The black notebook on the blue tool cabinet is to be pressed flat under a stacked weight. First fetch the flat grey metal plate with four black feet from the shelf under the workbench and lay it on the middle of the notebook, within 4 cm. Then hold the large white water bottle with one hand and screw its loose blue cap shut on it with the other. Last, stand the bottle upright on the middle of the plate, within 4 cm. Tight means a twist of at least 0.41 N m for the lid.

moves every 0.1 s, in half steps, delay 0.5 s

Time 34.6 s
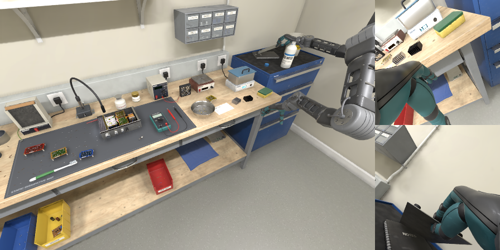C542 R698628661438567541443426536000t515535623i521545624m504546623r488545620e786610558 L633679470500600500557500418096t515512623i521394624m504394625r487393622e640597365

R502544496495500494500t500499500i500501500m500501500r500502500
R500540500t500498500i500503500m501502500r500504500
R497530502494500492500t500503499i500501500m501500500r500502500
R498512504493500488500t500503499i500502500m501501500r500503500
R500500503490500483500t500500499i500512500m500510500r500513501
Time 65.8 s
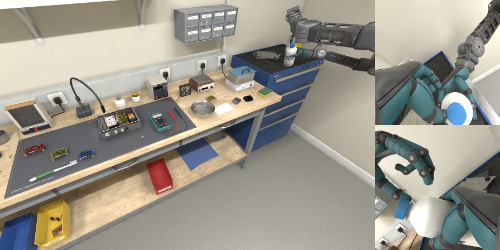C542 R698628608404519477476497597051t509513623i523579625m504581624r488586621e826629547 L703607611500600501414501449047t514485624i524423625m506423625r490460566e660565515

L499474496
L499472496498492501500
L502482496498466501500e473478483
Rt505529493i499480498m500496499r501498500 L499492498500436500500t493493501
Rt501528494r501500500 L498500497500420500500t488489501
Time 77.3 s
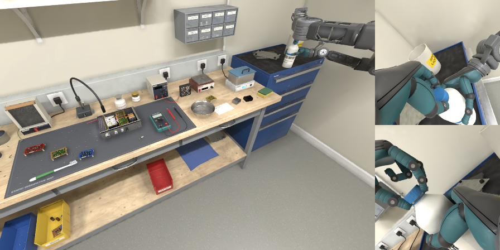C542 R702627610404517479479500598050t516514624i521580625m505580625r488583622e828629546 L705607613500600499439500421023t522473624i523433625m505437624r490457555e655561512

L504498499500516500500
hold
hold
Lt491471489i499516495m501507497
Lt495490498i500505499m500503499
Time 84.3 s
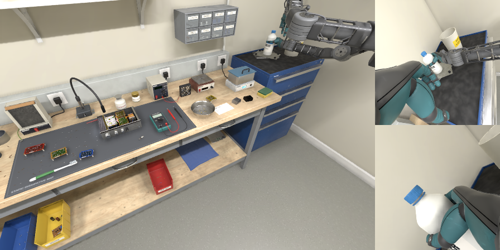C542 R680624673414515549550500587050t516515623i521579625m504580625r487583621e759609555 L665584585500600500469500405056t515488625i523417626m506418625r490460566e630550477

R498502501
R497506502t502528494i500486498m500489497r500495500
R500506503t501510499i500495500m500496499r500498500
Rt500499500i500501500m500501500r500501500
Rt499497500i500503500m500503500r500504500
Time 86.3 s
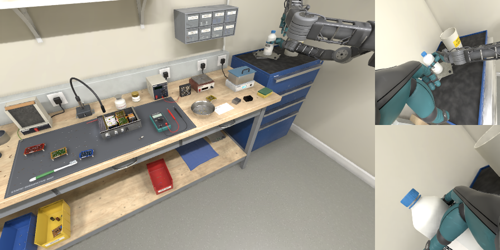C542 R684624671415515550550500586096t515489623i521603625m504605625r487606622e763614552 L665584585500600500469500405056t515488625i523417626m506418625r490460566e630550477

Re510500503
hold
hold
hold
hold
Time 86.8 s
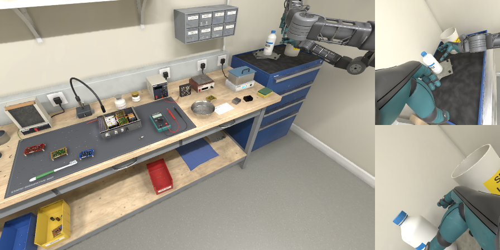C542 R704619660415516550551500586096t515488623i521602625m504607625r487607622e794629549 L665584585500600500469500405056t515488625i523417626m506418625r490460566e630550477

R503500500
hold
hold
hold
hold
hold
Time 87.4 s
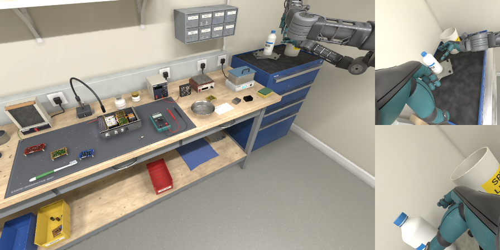C542 R706618659415515550550500586096t515488623i521602625m504607625r487607622e795629549 L665584585500600500469500405056t515488625i523417626m506418625r490460566e630550477

hold
hold
hold
hold
hold
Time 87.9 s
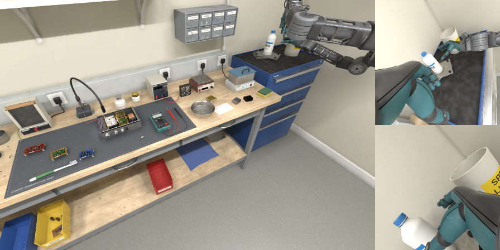C542 R706618659415515550550500586096t515488623i521602625m504607625r487607622e796629549 L665584585500600500469500405056t515488625i523417626m506418625r490460566e630550477

hold
hold
hold
hold
hold
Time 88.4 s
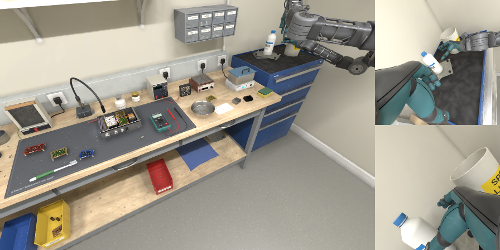C542 R706618659415515550550500586096t515488623i521602625m504607625r487607622e796629549 L665584585500600500469500405056t515488625i523417626m506418625r490460566e630550477

done
